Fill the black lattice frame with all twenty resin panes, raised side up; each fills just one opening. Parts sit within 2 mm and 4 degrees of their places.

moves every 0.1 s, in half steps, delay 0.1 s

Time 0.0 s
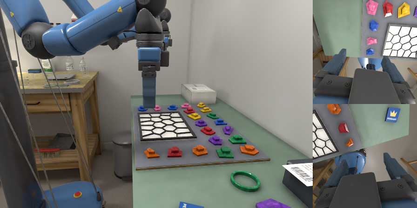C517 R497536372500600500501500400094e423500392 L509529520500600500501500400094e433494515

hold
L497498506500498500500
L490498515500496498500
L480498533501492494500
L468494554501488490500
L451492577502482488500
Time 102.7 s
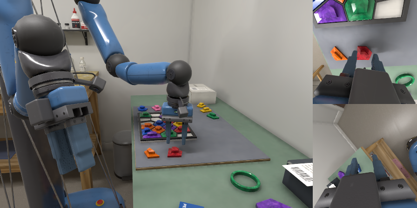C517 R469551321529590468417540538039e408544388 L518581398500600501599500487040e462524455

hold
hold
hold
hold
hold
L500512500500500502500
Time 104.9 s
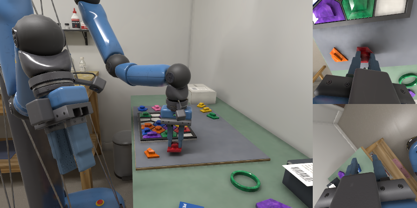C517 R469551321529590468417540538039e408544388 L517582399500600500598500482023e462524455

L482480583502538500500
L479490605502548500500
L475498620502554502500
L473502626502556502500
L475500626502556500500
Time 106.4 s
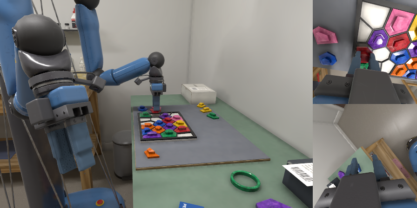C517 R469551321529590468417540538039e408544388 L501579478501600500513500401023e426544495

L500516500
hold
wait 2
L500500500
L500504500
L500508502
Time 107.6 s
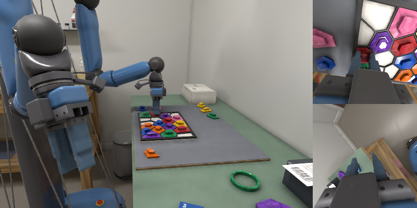C517 R469551321529590468417540538039e408544388 L501585479500600500513500401023e425544496

hold
hold
hold
L500486500
L498472500500500500512
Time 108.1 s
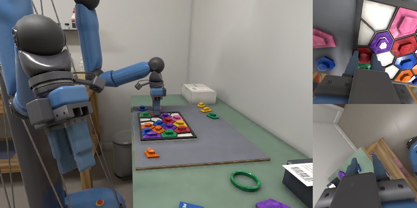C517 R469551321529590468417540538039e408544388 L501585479500600500513500401033e425544496

L493474507
L488482518
L476492535500498500500
L464498551500496500500
L448500571500496500500
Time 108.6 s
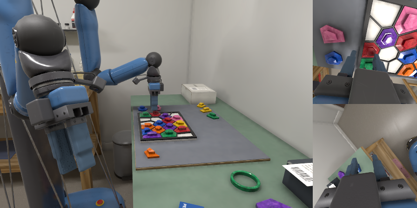C517 R469551321529590468417540538039e408544388 L497580484501600500514500401045e422544496

L440500584500494500500
L445500575
L457500558502496502500
L473508540
L485514524
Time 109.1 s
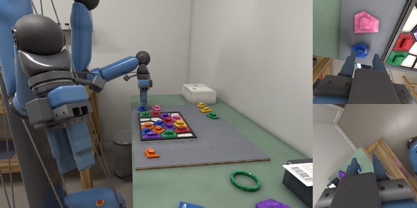C517 R468551321529590468417541538039e408544388 L483580503500600500518500402045e408543495

L493510511
hold
hold
hold
L500512500500498500500
L500524502
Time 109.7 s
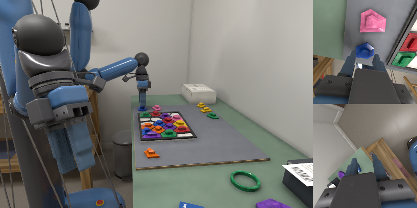C517 R469551321529590468417540538039e408544388 L482582505500600501519501402045e405542494

L498524502
L498518500498500500460
L500510500498500500460
L500504500500500500460
hold
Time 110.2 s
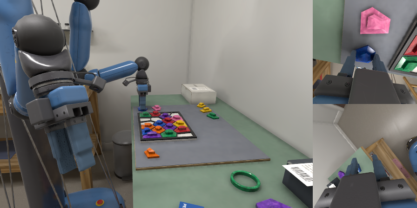C517 R469551321529590468417540538039e408544388 L482587505500600500519500402045e404542493

hold
L500498500500500500467
hold
hold
L500498500
L500490500
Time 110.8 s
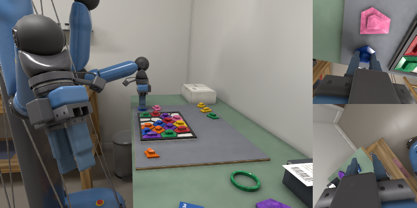C517 R469551321529590468417540538039e408544388 L482587505500600500519500402028e404542493

L500478498
L505468489
L510466481500502500500
L518472464500504500500
L527480444500506500500
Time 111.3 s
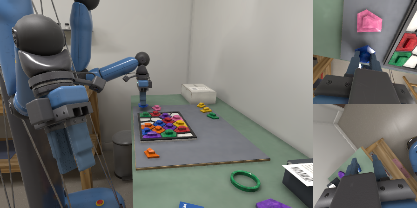C517 R469551321529590468417540538039e408544388 L484580502500600500518500402028e406543494

L539488423500508500500
L545496406498510500500
L548500397498512500500
L548500399498512500500
L540500414498508500500
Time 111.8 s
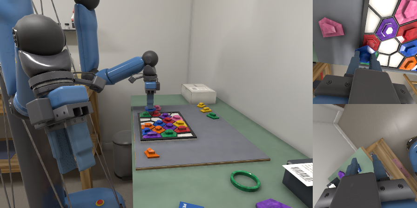C517 R469551321529590468417540538039e408544389 L495578478500600501509501400028e419544497

L532500434498506498500
L521504457
L513510474500504500500
L505518489
L502520498
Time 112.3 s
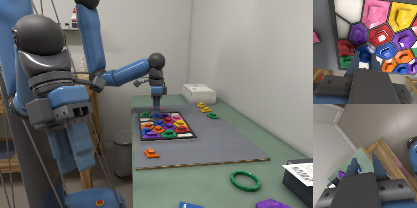C517 R469551321529590468417540538039e408544388 L501580465500600501504501400028e430544493

L500514500
hold
hold
hold
L500502500
L498506500500498500500
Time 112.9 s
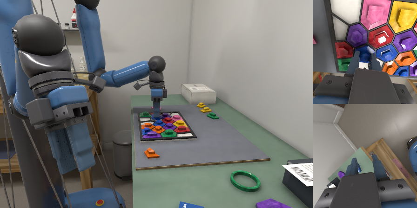C517 R469551321529590468417540538039e408544388 L501582465500600500504500400028e430544493

L498508500
L500508500
L500508500
L500508500500500500510
hold
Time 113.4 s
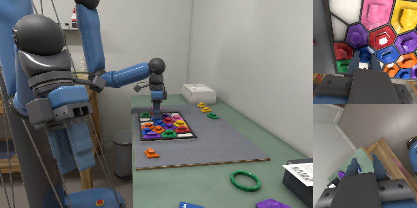C517 R469551321529590468417540538039e408544388 L501585465500600500505500400028e429544493

hold
hold
hold
hold
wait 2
L498486500
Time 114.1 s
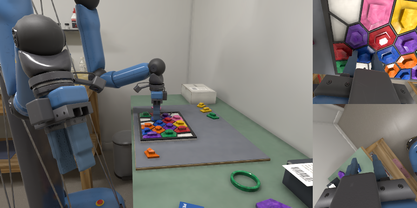C517 R469551321529590468417540538039e408544388 L501585465500600500505500400038e429544494

L498472502500502500503
L501474510500508500500
L503482522500516500500
L501490540500532500500
L501496560500548500500
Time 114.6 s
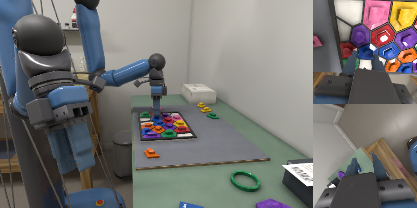C517 R469551321529590468417540538039e408544388 L502580468500600500495500400041e429544494

L502500582500566500500
L504500596500578500500
L505500602500584500500
L503500602502584500500
L503500592502574500500
